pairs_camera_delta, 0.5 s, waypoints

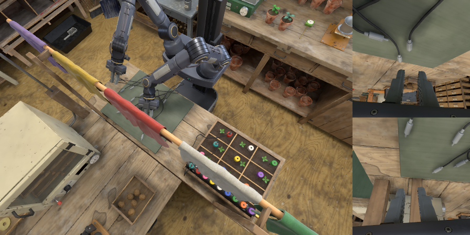R -390 -227 1037, -34 76 55, 87 48 -12, 20. L -170 6 999, -11 92 39, 97 18 -17, 20. Base. Camera 1018, -5 -38 -92

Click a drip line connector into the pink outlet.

R: position x=-15 y=+8 z=+15 rotation rx=+4.8 ry=-3.7 rz=-0.7 | L: position x=-7 y=+9 z=+23 rotation rx=+5.7 ry=-3.3 rz=-5.0 | base forward=+0 left=+0 turn_left=+0.0
